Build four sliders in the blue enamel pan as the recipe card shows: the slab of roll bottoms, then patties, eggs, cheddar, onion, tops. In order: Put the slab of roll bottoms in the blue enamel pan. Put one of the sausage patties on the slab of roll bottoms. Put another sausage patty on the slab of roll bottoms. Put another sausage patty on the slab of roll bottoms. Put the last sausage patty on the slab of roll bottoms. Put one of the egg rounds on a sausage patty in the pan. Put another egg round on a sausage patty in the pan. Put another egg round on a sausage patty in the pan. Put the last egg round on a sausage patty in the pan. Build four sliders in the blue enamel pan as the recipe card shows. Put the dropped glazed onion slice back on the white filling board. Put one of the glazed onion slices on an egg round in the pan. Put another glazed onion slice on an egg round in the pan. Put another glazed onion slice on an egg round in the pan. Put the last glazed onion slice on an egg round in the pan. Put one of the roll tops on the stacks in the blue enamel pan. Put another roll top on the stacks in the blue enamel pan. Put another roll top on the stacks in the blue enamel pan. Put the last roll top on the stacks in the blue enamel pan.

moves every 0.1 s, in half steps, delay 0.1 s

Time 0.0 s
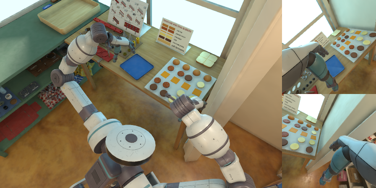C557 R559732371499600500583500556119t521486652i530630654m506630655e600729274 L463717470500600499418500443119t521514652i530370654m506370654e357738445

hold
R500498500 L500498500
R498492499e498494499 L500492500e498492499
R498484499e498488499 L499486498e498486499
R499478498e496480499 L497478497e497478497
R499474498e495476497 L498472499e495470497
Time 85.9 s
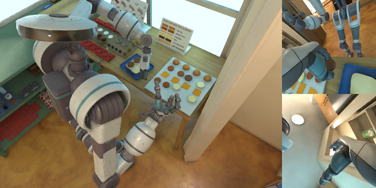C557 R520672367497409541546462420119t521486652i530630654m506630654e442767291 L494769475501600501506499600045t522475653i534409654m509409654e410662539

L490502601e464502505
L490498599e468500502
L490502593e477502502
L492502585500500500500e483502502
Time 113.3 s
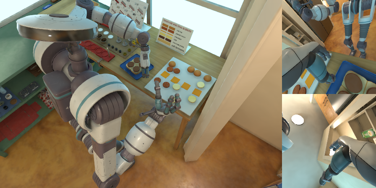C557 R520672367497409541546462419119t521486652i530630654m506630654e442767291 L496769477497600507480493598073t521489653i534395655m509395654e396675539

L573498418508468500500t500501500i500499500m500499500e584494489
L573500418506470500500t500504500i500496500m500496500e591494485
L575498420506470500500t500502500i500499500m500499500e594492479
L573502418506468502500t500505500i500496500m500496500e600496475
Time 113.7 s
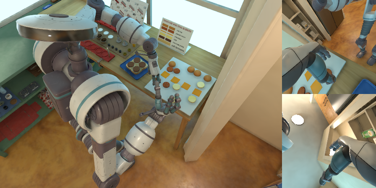C557 R520672367497409541546463419119t521486652i530630654m506630654e442767291 L513769458493599512456486589080t521492653i534392655m509392654e420674536

L575498419507468504500t500502500i500499500m500499500e602496467
L575498420507468504500t500504500i500496500m500496500e602498459
L573498420508470502500t500501500i500498500m500498500e599500454
L568502423506470502500t500505500i500495500m500495500e595506453
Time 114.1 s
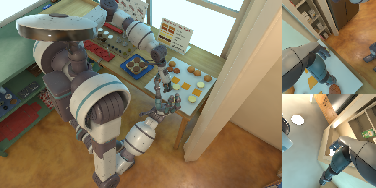C557 R520672367497409541546463419119t521486652i530630654m506630654e442767292 L527768444486598515439480577085t521495653i534389655m509389654e437673530

L564502430506472502500t500502500i500498500m500498500e585508454
L549500449504480501500t500505500i500496500m500496500e564506461
L533498467504488501500t500507500i500494500m500494500
L516500486t500509500i500491500m500491500
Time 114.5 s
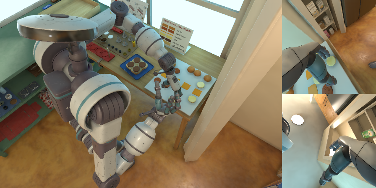C557 R520672366497409541546463419119t521486652i530630654m506630654e442768291 L539768430481597516427475564097t521501653i534384655m509384654e457674519

L505500495501498498500
hold
hold
L502516494
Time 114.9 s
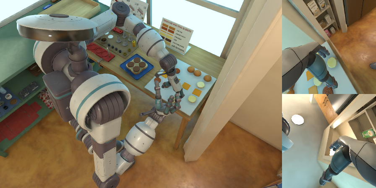C557 R520672367497409541546462419119t521486652i530630654m506630654e442767291 L540768429481597516426476563110t521507653i534377655m509377654e458674519

L503532490500502500500
L500542494
L495536503
L482524514
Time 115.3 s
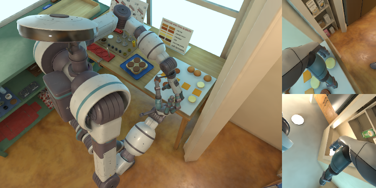C557 R520672366497409541546462419119t521486652i530630654m506630654e442767291 L540775428481597516427475564110t521507653i534377655m509377654e459678517

L469508525501498498500
L457500538e454490531
L449500544500498500500e447488536
L448500548e441488536
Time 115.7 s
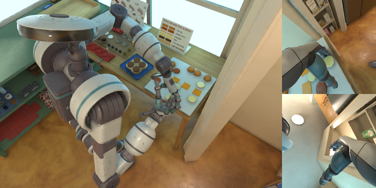C557 R520672367497409541546462419119t521486652i530630654m506630654e443767291 L533777434482597516426476563110t521507653i534377655m509377654e453679521

L444502547499498502500e437490533
L444500547e436490533
L445500545499494502500e434492532
L445502543499486502500e432498530
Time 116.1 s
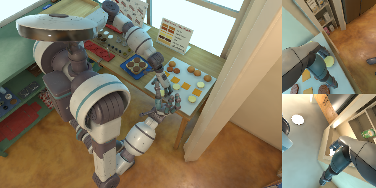C557 R520672367497409541546462420119t521486652i530630654m506630654e442767291 L521777444482597515425476562110t521507653i534377655m509377654e439677529

L444500539500476500500e429502527
L439500534500470500500
L436500531500466500500
L435500526499464502500
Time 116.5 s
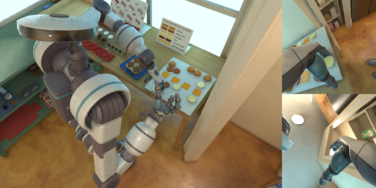C557 R520672367497409541546462420119t521486652i530630654m506630654e442767291 L508777452480597511415477547110t521507653i534377655m509377654e423677535

L435500520501464502500
L442500516502470501500
L449502511502478501500
L459502508499484502500e460500504
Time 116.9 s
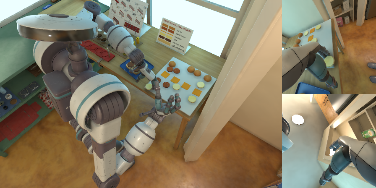C557 R520672367497409541546462420119t521486652i530630654m506630654e443767291 L495777456477597506406477525110t521507653i534377655m509377654e406681537

L467500506499490502500
L482500504
hold
hold
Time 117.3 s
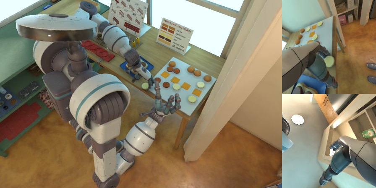C557 R520672367497409541546462419119t521486652i530630654m506630654e442767291 L489777457476597504405476519110t521507653i534377655m509377654e399681538

hold
L508498502500504500500t500499500
L515498504501512498500t501495501i500502500m500503500
L516498502499526496500t500499500i500501500m500502500
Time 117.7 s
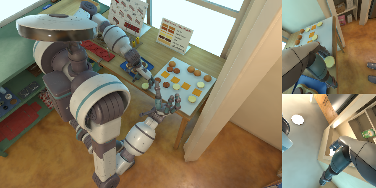C557 R520672367497409541546462419119t521486652i530630654m506630654e442767291 L490777457477597505405476521109t521506653i534377655m509377654e400681538

L510502503498540493500t500497500i500504500m500505500
L508502502496552491500t500498499i500504500m500505500e507466506
L508504502494558492500t500496500i500505500m500505500
L508504502492560492500t500496500i500504500m500505500
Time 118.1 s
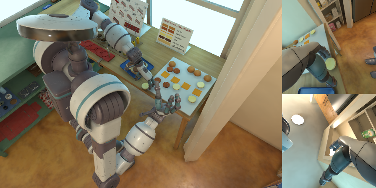C557 R520672367497409541546462419119t521486652i530630654m506630654e442767291 L493777458484598510416481551100t521502653i534382655m509382654e401677539

L508504500492560492500t500495500i500504500m500505500
L506504500491560494500i500504500m500505500
L505504497491558496500t500496500i500505500m500505500
L505506497491558496500t500496500m500505500e514526495
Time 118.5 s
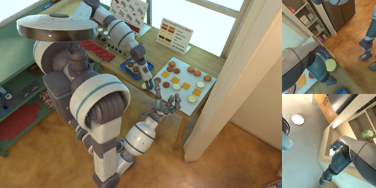C557 R520672367497409541546462419119t521486652i530630654m506630654e442767291 L495778458494599510446489583089t521497653i534387655m509388654e407669539

L503506497490560497500t500495500i500505500m500505500
L501506498490558499500t500493500i500504500m500505500
L502504499492556500500t500496500i500504500m500505500
L501508496494544500500t500496500i500504500m500505500
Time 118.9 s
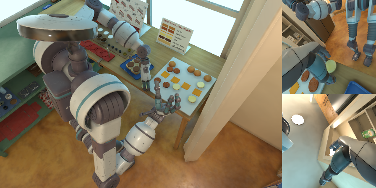C557 R520672367497409541546462419119t521486652i530630654m506630654e442767291 L495779457500600503491497600076t521490653i534393655m509395654e412676537

L501512496496530501500t500497500i500504500
L501516498498516501500t500496500i500504500
L498522499t500501500i500500499
L500518500502502501500t500495500i500502500m500503500
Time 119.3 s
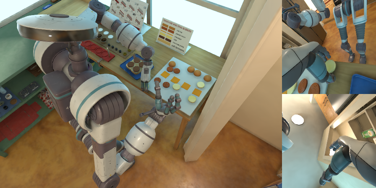C557 R520672367497409541546462419119t521486652i530630654m506630654e442767291 L496782456500600501505499600069t521487653i534397655m509398654e415680536

Lt500499500m500501500
Lt500497500i500503500m500501500
Lt500500499i500501500m500499500
Lt500499500i500501500m500501500
Lt500497500i500504500m500505500
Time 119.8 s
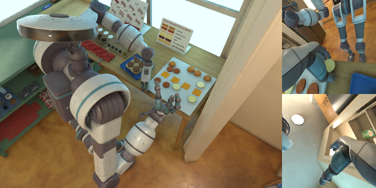C557 R520672367497409541546462419119t521486652i530630654m506630654e442767291 L496784456500600502506498600065t522485653i534399654m509400654e416681536

L498500501t500493500i500507500m500508500
Lt500490500i500510500m500505500
Lt500496500i500505500m500505500
Lt500497500i500505500m500504500
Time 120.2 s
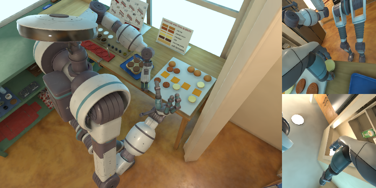C557 R520672367497409541546462419119t521486652i530630654m506630654e442767291 L495784457500600502506498600051t522478653i534407655m509406655e416681536

Lt500497500m500501500
Li500502500
Lt500498500m500503500
Li500501500
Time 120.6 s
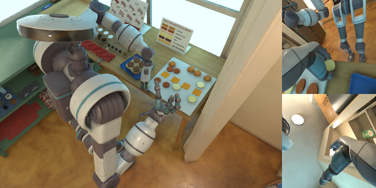C557 R520672367497409541546462419119t521486652i530630654m506630654e442767291 L495784457500600502506498600047t522476653i534410655m509407655e416681536

Lt500499500
Lt500498500i500502500m500504499
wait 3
Lt500498500i500502500
hold
Lm500504499
hold
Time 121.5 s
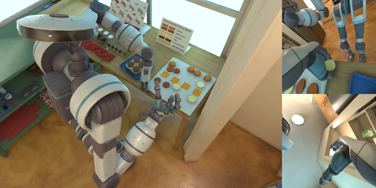C557 R520672367497409541546462419119t521486652i530630654m506630654e442767291 L495784457500600502506498600045t522475654i534412655m509408655e416681536

hold
L499490502
L499476502t500499500i500499500m499503500
L501458504t500500499i500498500m499501500e490474506
L497446512t500501500i500497500m500498500e485466509
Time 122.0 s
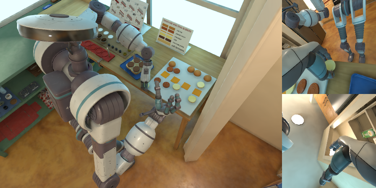C557 R520672367497409541546462419119t521486652i530630654m506630654e442767291 L495781457500600502506498600043t522475654i534412655m509410654e415680536

L491442535e466464512
L484452560e449472513
L480468584t500499500e439478513
L474490597498498501500e438488508
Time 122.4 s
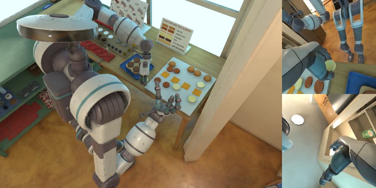C557 R520672366497409541546462419119t521486652i530630654m506630654e442767291 L494770464501600502506498600048t521476654i534409655m509408655e408673538

L475498603e440492507
L475498601e447492505
L474500599e454494502
L476496599e458494501
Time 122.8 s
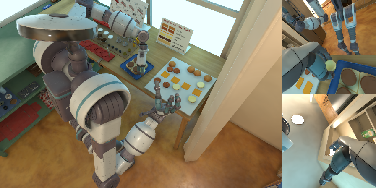C557 R520672367497409541546462420119t521486652i530630654m506630654e442767291 L488768485500600500505500600047t521476653i534409655m509408655e395671540

L475496601500500500500t500498499e463494500
L473500601e469496500
L477498595e475494500
L480500584e484496500
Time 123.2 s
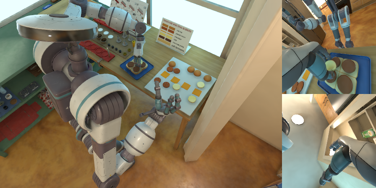C557 R520672367497409541546462419119t521486652i530630654m506630654e442767291 L482768506501600499505501600046t522475653i534409655m509408655e386670540

L486500562e490498499
L489498541m500501500e494498500
L494500521
Lt499500501
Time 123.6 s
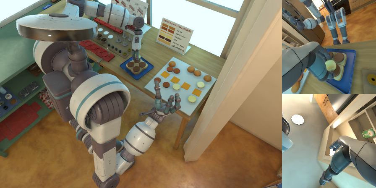C557 R520672367497409541546462419119t521486652i530630654m506630654e442767291 L479767521501600499505501600046t522475653i534409655m509408655e383669540

hold
hold
Lt500499500
hold
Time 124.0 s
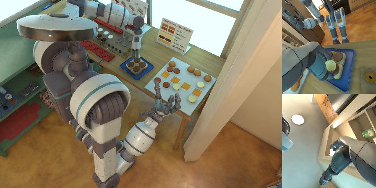C557 R520672367497409541546462419119t521486652i530630654m506630654e442767291 L479767522500600500505500600047t521476654i534409655m509409655e383669540

L500502500
L500514500
L500530500m499500500
L500538500
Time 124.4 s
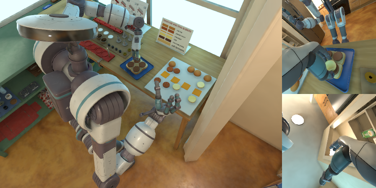C557 R520672367497409541546462419119t521486652i530630654m506630654e442767291 L478770522500600500505500600046t521475654i534409655m509409655e383670540

L502534501
L501520498499500502500
Lt501499499m501500500
hold
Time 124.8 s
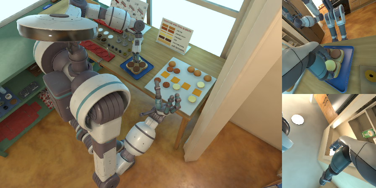C557 R520672367497409541546462419119t521486652i530630654m506630654e442767291 L479775521499600499505501600047t521475654i534409655m508408655e385673540

hold
Lt501500500
Lt500504500i500496500m500496500
Lt500509500i500493499m500492499
Lt500510500i500492500m500492500
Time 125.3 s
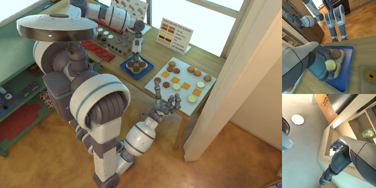C557 R520672367497409541546462419119t521486652i530630654m506630654e442767291 L479775521499600500505500600048t522476653i534408655m509407655e385673540

Lt500506500
Lt500502500m500499500
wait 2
L500498500t500499500
L503482497e499488502
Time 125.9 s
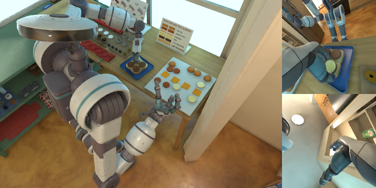C557 R520672367497409541546462419119t521486652i530630654m506630654e442767291 L479775521499600500505500600064t522485653i534400655m509400654e385673540

L511466490500498500500t500501500i500499499m500498500e499482502
L530460471502492499500t500502500i500498499e510482501
L551468447502486501500i500499500e527486501
L568480431504482501500t500504500i500496500m500496500e543492501
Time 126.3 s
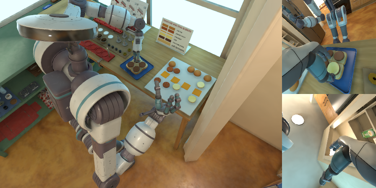C557 R520672367497409541546462419119t521486652i530630654m506630654e443767291 L481770519500600500502500600065t522485653i534399654m509399654e386670540

L576494423506478502500t500501500i500499500m500499500e554500500
L581500420506476502500t500504500i500496500m500496500e560500499
L580500418504476499500t500501500i500499500m500499500e565498496
L577500419504478499500t500504500i500496500m500496500e568498493
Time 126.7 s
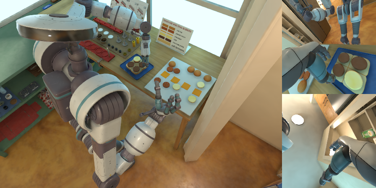C557 R520672367497409541546462419119t521486652i530630654m506630654e442767291 L497767503498600504487495599070t522487653i534397654m509397654e397669540

L579496420506478500500t500501500i499500500m500499500e571494490
L579500420506476500500t500504500i500496500m500496500e578494487
L582502418504476499500t500501500i500499500m500499500e581490484
L582500418504476499500t500504500i500496500m500496500e586486479
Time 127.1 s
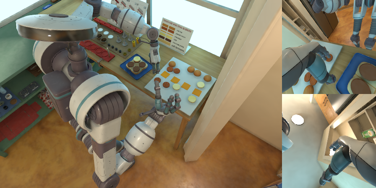C557 R520672367497409541546462419119t521486652i530630654m506630654e442767291 L514767486495600508470491595076t521490653i534394654m509394654e414668538

L581498420506476500500t500501500i500499500m499500500e590484474
L579502420506476500500t500504500i500496500m500497500e593484469
L580502418504476501500t500501500i500499500m500500501e597480461
L582500418504476501500t500504500i500497500m500496500e599478456
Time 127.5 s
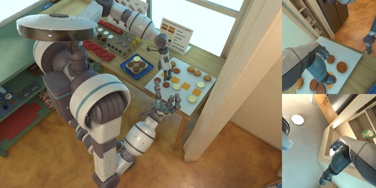C557 R520672367497409541546462419119t521486652i530630654m506630654e442767292 L531767469492599512454486588081t521493653i534391654m509391654e434664532

L581500420506478502500t500501500i500500501m500499500e598478449
L581500420506478502500t500504500i500497500m500496499e598480443
L581498420506476502500t500501500i500499500m500499500e595480436
L581500420505476503500t500504500i500496499m500496500e595482430
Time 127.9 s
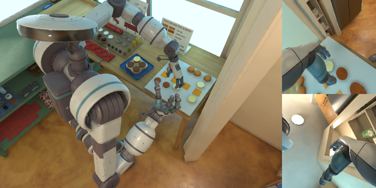C557 R520672367497409541546463419119t521486652i530630654m506630654e442768292 L548767452488598514440482578087t521496653i534389655m509388654e455660521

L581502420504476501500t500501500i500499500m500499500e590484425
L578502423504478501500t500504500i500496500m500496500e583488422
L572500432506480502500t500501500i500499500m500499500e573490426
L553506450504486501500t500504500i500497500m500497500e555498442
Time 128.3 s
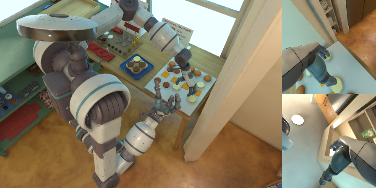C557 R520672367497409541546463419119t521486652i530630654m506630654e442767292 L565767435482597514428478566093t521499653i534385654m509385654e475657506

L533510469502490499500t500506500i500494500m500494500e532504463
L516506488t500507500i500493500m500493500
L503504497
hold
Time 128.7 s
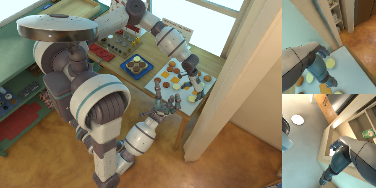C557 R520672366497409541546462419119t521486652i530630654m506630654e442767291 L573768427480597515423475560106t521505653i534379654m509379654e483657496

hold
L508516500500498500500
L516530500500496500500
L512540503e505540495
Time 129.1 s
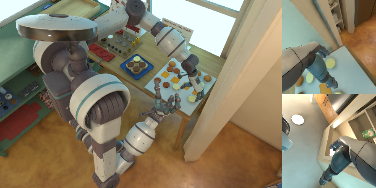C557 R520672367497409541546462419119t521486652i530630654m506630654e442767291 L574769427481597514423476559110t521507653i534377654m509377654e483658496

L500536506500496500500e494546507
L482526512500492500500e485526517
L470506519501488498500e477498525
L456498526502482499500e462500542
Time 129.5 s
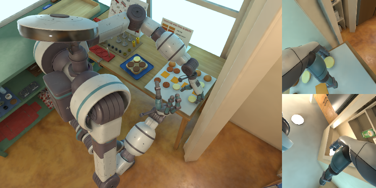C557 R521672367497409541546462419119t521486652i530630654m506630654e442767291 L574777428479597513421476556110t521507653i534377654m509377654e483666497

L443502528500476500500e454506550
L437504529500472500500e454496550
L435496528500470500500e447502550
L430502523499470502500e441526551
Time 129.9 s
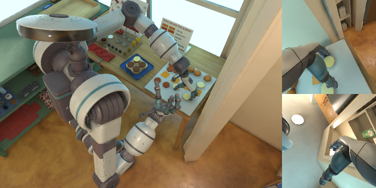C557 R520672367497409541546462419119t521486652i530630654m506630654e442767291 L561776435479597510411477539110t521507653i534377654m509377654e471666509

L430502521499474502500e442524547
L431498519501480502500e450508539
L429500517501486502500e453500535
L429502517500498500500e452494535
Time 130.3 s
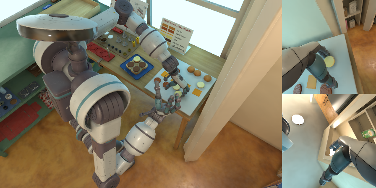C557 R520672367497409541546462420119t521486652i530630654m506630654e443767291 L548777439477597506406476524110t521507653i534377654m509377654e461669517

L430500521500508500500
L429500525501514502500
L431502525499518502500
L435502528499520502500e451478528
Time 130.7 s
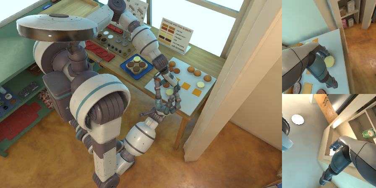C557 R520672367497409541546462420119t521486652i530630654m506630654e442767291 L532777443477597507407476527110t521507653i534377654m509377654e450668524

L436500531499520502500
L437498529499508502500
L435502526499492502500
L434502524499482502500
